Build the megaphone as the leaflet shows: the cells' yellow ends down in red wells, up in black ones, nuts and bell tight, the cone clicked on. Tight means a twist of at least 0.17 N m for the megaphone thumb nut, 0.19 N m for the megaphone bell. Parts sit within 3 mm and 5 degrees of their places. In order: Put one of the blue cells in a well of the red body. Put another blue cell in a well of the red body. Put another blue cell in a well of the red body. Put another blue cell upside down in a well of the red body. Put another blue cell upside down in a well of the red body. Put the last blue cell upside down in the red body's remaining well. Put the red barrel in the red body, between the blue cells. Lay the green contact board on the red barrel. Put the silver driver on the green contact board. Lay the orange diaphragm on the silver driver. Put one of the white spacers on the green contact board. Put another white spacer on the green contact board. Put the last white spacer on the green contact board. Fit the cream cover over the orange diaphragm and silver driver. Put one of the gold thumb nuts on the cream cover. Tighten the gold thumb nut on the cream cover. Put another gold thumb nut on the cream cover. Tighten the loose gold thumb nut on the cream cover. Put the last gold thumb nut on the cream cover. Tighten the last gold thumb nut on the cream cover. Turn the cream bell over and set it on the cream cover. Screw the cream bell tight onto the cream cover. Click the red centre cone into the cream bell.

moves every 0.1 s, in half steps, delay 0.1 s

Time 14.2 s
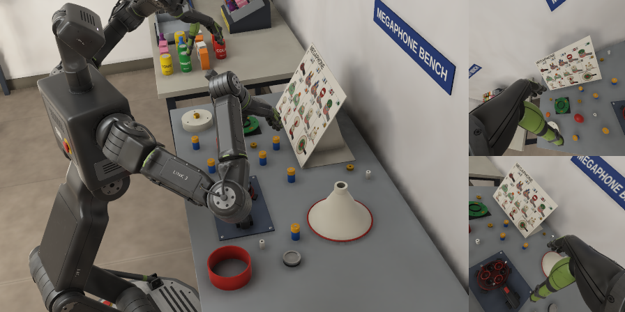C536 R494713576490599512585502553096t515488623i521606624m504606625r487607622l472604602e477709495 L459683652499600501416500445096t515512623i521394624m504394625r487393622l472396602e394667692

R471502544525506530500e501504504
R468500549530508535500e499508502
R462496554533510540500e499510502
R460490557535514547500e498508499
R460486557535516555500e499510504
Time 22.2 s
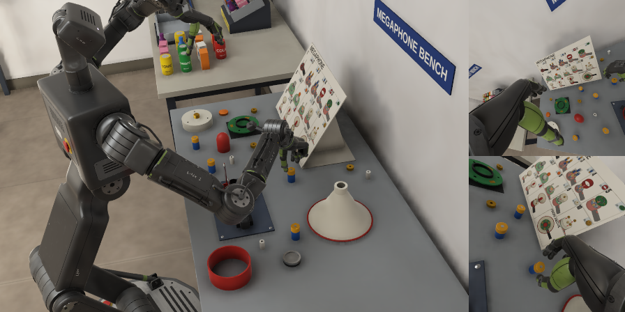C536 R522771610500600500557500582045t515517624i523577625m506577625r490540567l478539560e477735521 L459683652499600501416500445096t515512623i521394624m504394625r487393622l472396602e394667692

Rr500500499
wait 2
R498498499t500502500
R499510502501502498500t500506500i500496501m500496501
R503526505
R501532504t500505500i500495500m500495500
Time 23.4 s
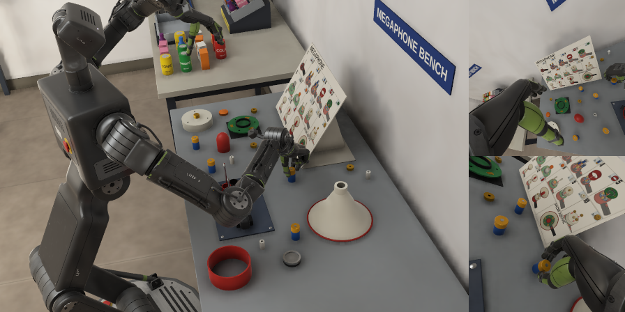C536 R523778610501600500558500582025t515527625i523566626m506567626r490540566l478539560e476738522 L459683652499600501416500445096t515512623i521394624m504394625r487393622l472396602e394667692

Rt500505500i500494500m500494500
Rt500504499i500497499m500498499
Rt501511497i499495498m500496498r500500498l501500498
Rt501518494i499493497m500493496r500500497
Rt502519494i499492497m500492496r500500497l501500497
Ri499490497m500491496r500500497
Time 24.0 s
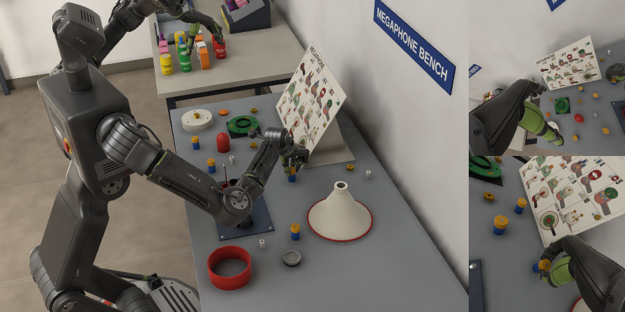C536 R523778610501600500558500581018t515530624i524563626m506563625r490540564l479539558e476738522 L459683652499600501416500445096t515512623i521394624m504394625r487393622l472396602e394667692

Rr500500497l501500497
Rr500500497
R498492499r500500497l500500498
R498468499r500501497l500500498
R494440500501498498500
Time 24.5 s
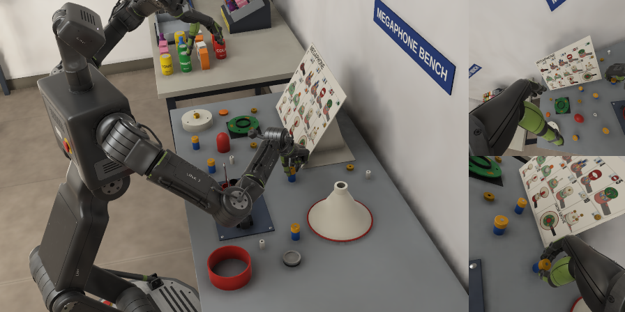C536 R523777610501600500558500581018t515530624i525563625m506563625r490540559l479539554e476737522 L459683652499600501416500445096t515512623i521394624m504394625r487393622l472396602e394667692

R474416497501490498500r500501498l500501498
R452406493500482500500
R423410487499468502500
R396424484499456502500r499501499l500501499
R382434483500452500500e505472466
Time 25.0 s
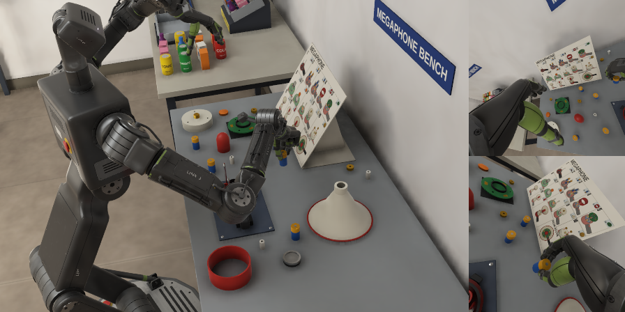C536 R511756608501600500542499591018t515530624i525563625m506563625r490541557l479540552e479730516 L459683652499600501416500445096t515512623i521394624m504394625r487393622l472396602e394667692

R377440481499450502500
R375448480498448501500r500502499l500501499
R381462482498450501500
R411508486499462502500
R448554492499478502500
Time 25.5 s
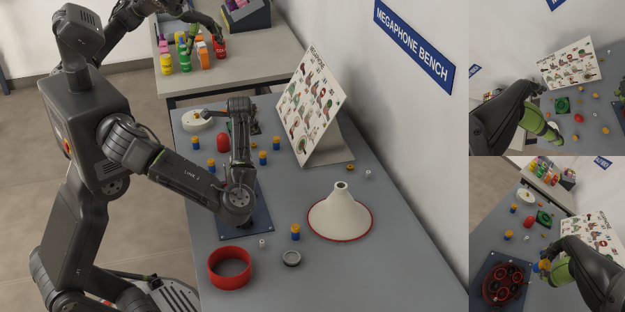C536 R480744603502600500499500600018t515530624i525563625m506563625r490543556l478542551e479726510 L459683652499600501416500445096t515512623i521394624m504394625r487393622l472396602e394667692

R476574496499490502500
R492572498
R496564499
R496552499
R496530501
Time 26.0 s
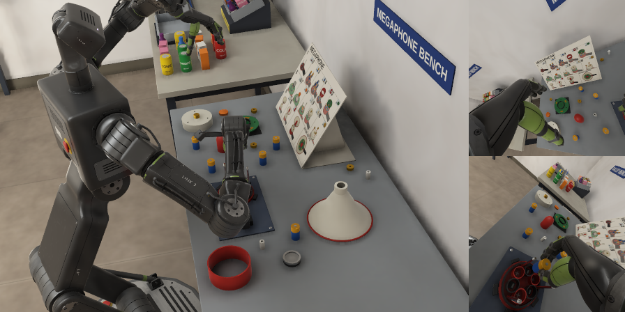C536 R475763602501600500492500600018t515530624i525563625m506563625r490543556l478542551e473732506 L459683652499600501416500445096t515512623i521394624m504394625r487393622l472396602e394667692

R498510501t503518494i497489497
hold
hold
hold
R498498499
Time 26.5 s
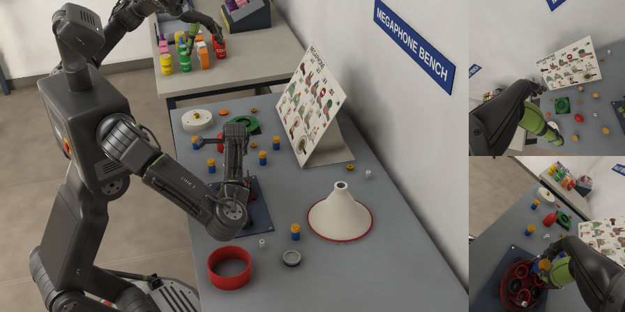C536 R476766603501600500492500600018t516530624i524563626m506563625r490543556l478542551e473733506 L459683652499600501416500445096t515512623i521394624m504394625r487393622l472396602e394667692

R499502498
R499506498501500502500
R497508497
R496508499
R498508499
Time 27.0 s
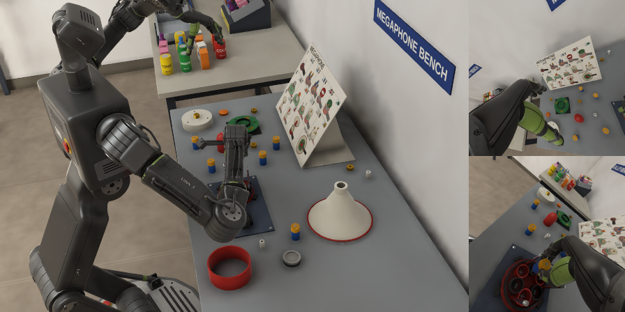C536 R475767602500600500492500600018t516530624i524563626m506563625r490543556l478542551e472733505 L459683652499600501416500445096t515512623i521394624m504394625r487393622l472396602e394667692

R498508501
R498508499
R498508499
R498508499
R498498499t501518495m500493498
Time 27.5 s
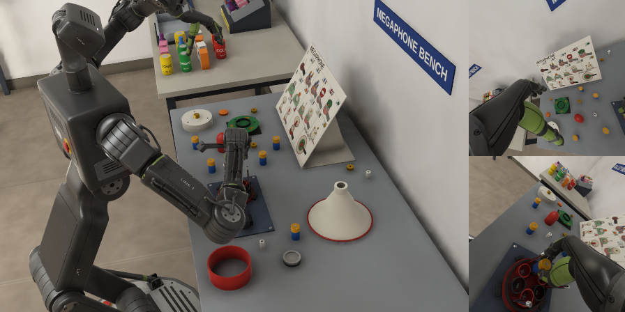C536 R475769602500600501492499600018t516530624i524563626m506562625r490543556l478542551e471734504 L459683652499600501416500445096t515512623i521394624m504394625r487393622l472396602e394667692

hold
hold
hold
hold
hold
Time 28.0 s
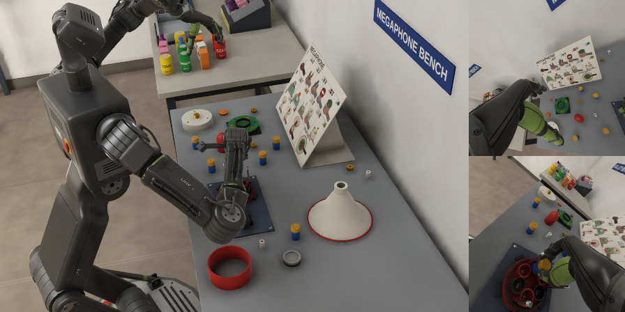C536 R476769602500600501492499600018t516530625i524563626m507562626r490543556l478542551e472734504 L459683653499600501416499445096t515512623i521394624m504394625r487393622l472396602e394667692

R498490499
R498486499
R498488501
hold
hold
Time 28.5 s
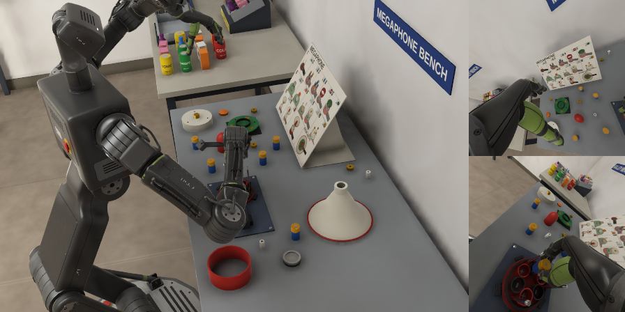C536 R476768602500600500492500600018t516530625i524563626m507563626r490543556l478542551e472734505 L459683652499600501416500445096t515512623i521394624m504394625r487393622l472396602e394667692

hold
R498498499
R496504499502500501500
R496508499
R498508501
R498508501
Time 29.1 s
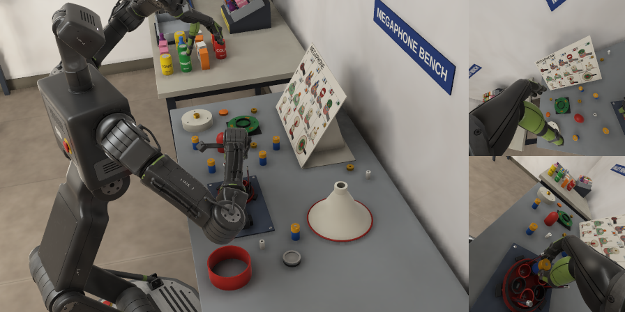C536 R475769602500600501492499600018t516530625i524563626m507563626r490543556l478542551e471734504 L459683652499600501416500445096t515512623i521394624m504394625r487393622l472396602e394667692

R498508499
R498510499
R498510499
R496508501
R496508501
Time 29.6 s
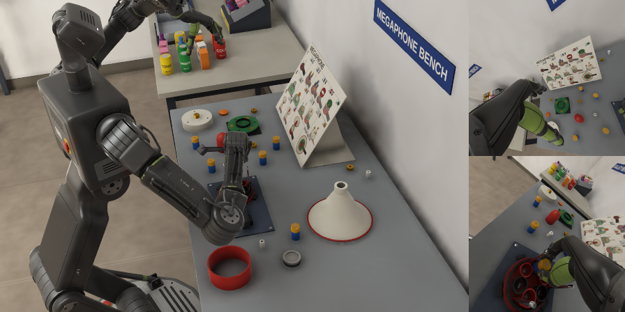C536 R475772602500600501492499600018t516530625i524563626m507563626r490543556l478542551e470735504 L459683652499600501416500445096t515512623i521394624m504394625r487393622l472396602e394667692

R498508499
R498508499
R498506499
hold
hold
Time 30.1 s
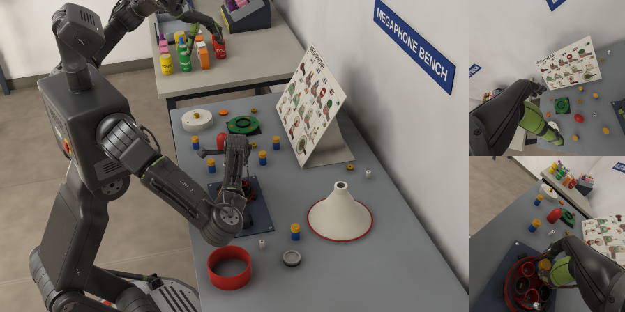C536 R475775602500600501492499600018t516530625i524563626m507563626r490543556l478542551e470736504 L459683652499600501416500445096t515512623i521394624m504394625r487393622l472396602e394667692

Rt500514496i499492498m499494498
Rt500505499i500497499m500498499
Rt500499500i500501500m500501500
Rt500497500i499503500m501503500
Rt500496500i499504500m500504500
hold
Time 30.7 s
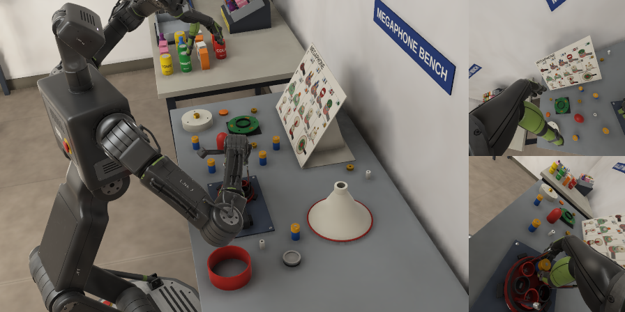C536 R475775602500600501492499600024t515526625i523566626m507566626r490543556l478542551e470736504 L459683652499600501416500445096t515512623i521394624m504394625r487393622l472396602e394667692

Rt500499500r500499502l500499501
Rt500501500r500498504l500498504
R496496501r500497505l501498506
R496482501r500499506l501499504
R498466501i501499500
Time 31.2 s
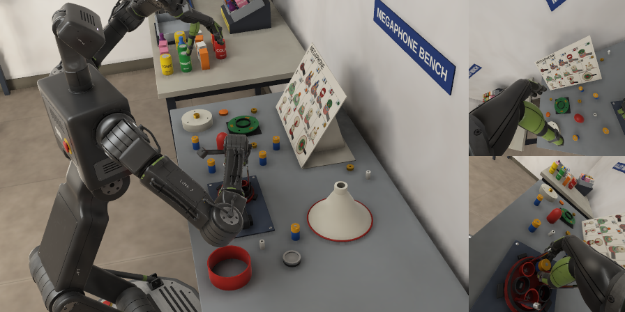C536 R475773602500600501492499600026t516526625i523568626m506567626r490540561l478540556e470735504 L459683652499600501416500445096t515512623i521394624m504394625r487393622l472396602e394667692

R498454499i501499499r500500504l500500502
R498448499r500500502
R498442499r500500502
R498442501l500500501
R498450501
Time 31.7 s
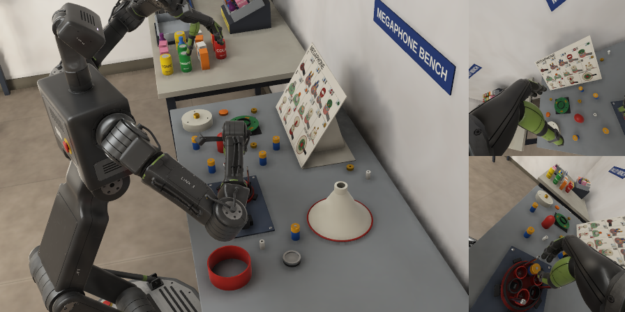C536 R475760602500600501492499600026t516526625i524566625m506567626r490541565l478540558e474731505 L459683652499600501416500445096t515512623i521394624m504394625r487393622l472396602e394667692

R498458501l501500501
R498474499
Rl501499501
hold
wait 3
Li501500500r500508501l500501501
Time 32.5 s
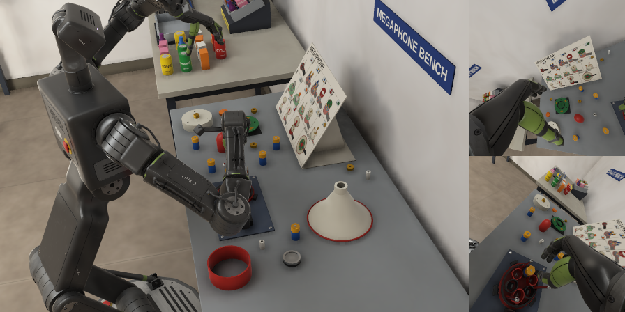C536 R475754602500600501492499600026t516526625i524566625m506567626r490541566l479539560e476729506 L459683652499600501416500445096t515512623i521394624m504394625r487393622l472396602e394667692

Li502500500m501500500r500538496l502520507
Lm502500500r502563471l505552498
Li502500500r502552451l507562471
Lr502525452l505540452
Lr501504474
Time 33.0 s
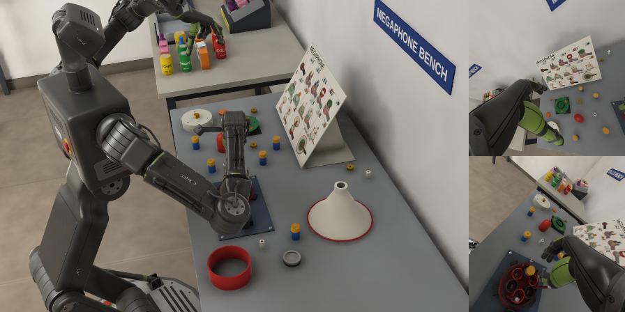C536 R475754602500600501492499600026t516526625i524566625m506567626r490541566l479539560e476729506 L459683652499600501416500445096t515512623i524395624m506394625r489460576l479462577e394667692

Ll500499483
Ll501500498
R508492492502502501500 L497514495500506500500t500489501i500515501m500512500r500500499l500499498e492502506
R527484478504506501500 L495542488500518500500t500488501r500500499e479508517
R548476461508512500500 L493570479500532500500t500486501i500512500m500512500e468516527
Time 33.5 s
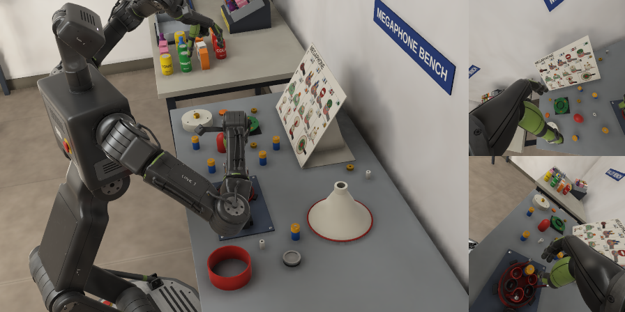C536 R478753600499600503494497600026t516526625i524566625m506567626r490541566l479539560e475728503 L459687651499600501413500450083t515503624i524407626m506403625r490460567l478461560e392668693

R564468447511516499500 L491596473498542499500t500488500i500511500m500512500e471540529
R575464438513518499500 L490610468498548499500t500488500i500512500m500512500e481572530
R579464437513520499500 L490614468498550499500t500488500i500511500m500512500e489590524
R579464439513520497500 L492614469498550499500t500496500i500505500m500505500
R576464442513518497500 L492614469498550499500t500497500i500502500m500505500
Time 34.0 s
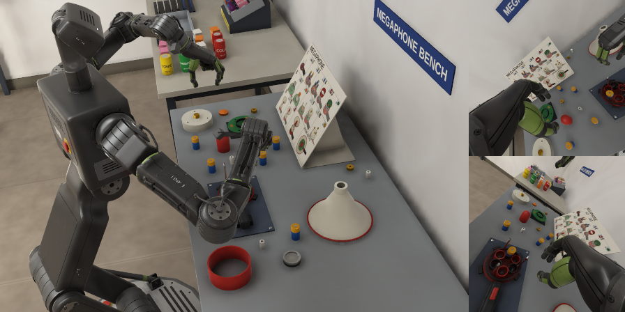C536 R499744584502599515511485598026t516526625i524566625m506567626r490541566l479539560e469715486 L457716643499600500400499492050t515487625i524422626m506420625r490460566l478460560e387686700

R563468451511516499500 L492616469498550499500t500497500
R545476463506512500500 L492614469499548498500t500501500i500501500m501500500
R527486476504508499500 L491614471501548498500t500494499i499504499m500503499r500500499l501500499e488566499
L491614471500546500500t500499500i500501500m500501500l501500500e490558497
R501498498 L491614473498542499500t500493499i500503499m500504499l500500499e494558490
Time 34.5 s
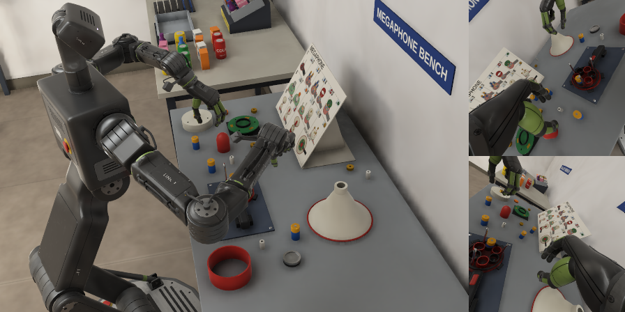C536 R510739576504598521520479596026t516526625i524566625m506567626r490541566l479539560e465708480 L456748634499600501407498538043t515483624i523425625m506423625r490460566l479460559e384705701

R498496501 L492610475498538499500t500501500i500498500m500500501l500501500
L495596482498530499500t500501500m500499500
L496572491499516498500r500500501
L497544497501506498500
hold
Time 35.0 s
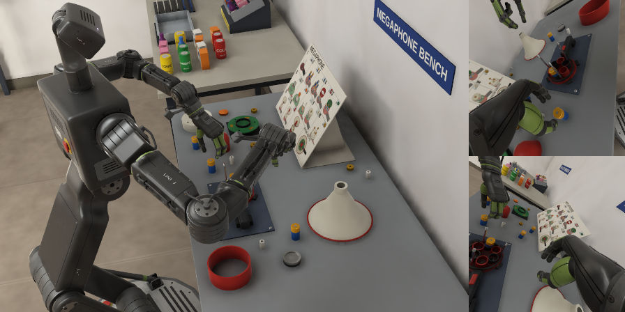C536 R510739576504598521520479596026t516526625i524566625m506567626r490541566l479539560e465708480 L455771630499600500418499558045t515483624i523423625m506423625r490460566l479461559e383717698

L498502501
hold
hold
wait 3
L496494501
hold
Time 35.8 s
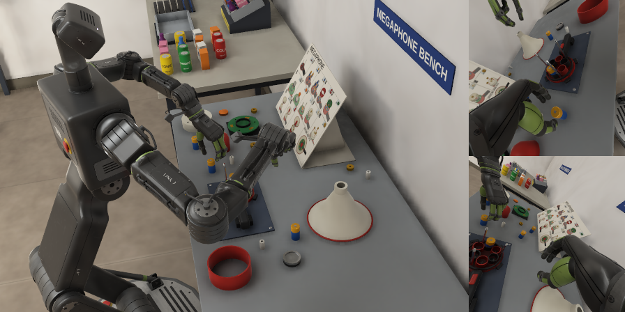C536 R510739576504598521520479596026t516526625i524566625m506567626r490541566l479539560e465708480 L455772630499600500418499557045t515483624i523423625m506423625r490460566l479461559e383717698

hold
hold
L494516498t500495500i500504500m500505500
L492532498
L494536498498500499500i500504500m500505500
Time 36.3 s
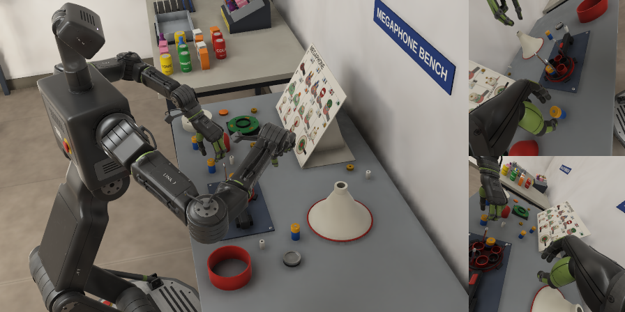C536 R510739576504598521520479596026t516526625i524566625m506567626r490541566l479539560e465708480 L454775630499600500418499557038t515480624i523426625m506427625r490460566l479461559e382719698

L496530499t500496500i500504500m500504500
L496518499i500504500m500504500
Lt500497500i500504500m500504500
Lt500497500i500504500m500504500
Lt500496500i500504500m500504500
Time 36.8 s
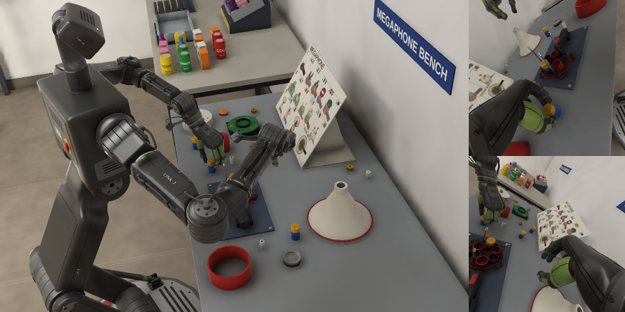C536 R510739576504598521520479596026t516526625i524566625m506567626r490541566l479539560e465708480 L454780629499600499418499557028t515475624i523432625m506433625r490460566l479461559e381721697

Lt500496500i500504500m500504500
Lt500496500i500504500m500505500
Lt500496500i500504500m500505500
Lt500501500i500504500m500499500
Lt500496499i500501500m500502499
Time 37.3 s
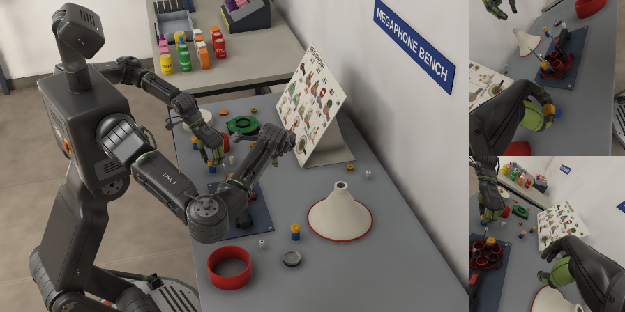C536 R510739576504598521520479596026t516526625i524566625m506567626r490541566l479539560e465708480 L454779629499600499418500557021t515473625i524437625m506437626r490460566l479461559e381721697

L498498501t501489497i499503499m500505498r500499498l500499498
Lt501486497i499504499m500506498r500500497l501500497
Li499504498r500500497l501499497
Li499506498m500507498r500500497l501499497
Lr500500497
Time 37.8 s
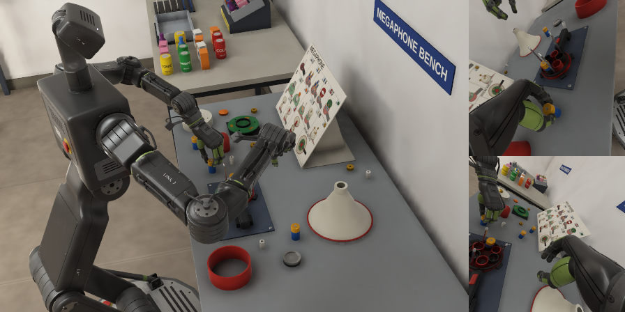C536 R510739576504598521520479596026t516526625i524566625m506567626r490541566l479539560e465708480 L454779630499600499418499557019t516471624i523437625m506437625r490460563l479460556e381721697

Lr500500497l500500498
Lr500500497l500500498
hold
Lr500499497l500499498
hold
L498494499
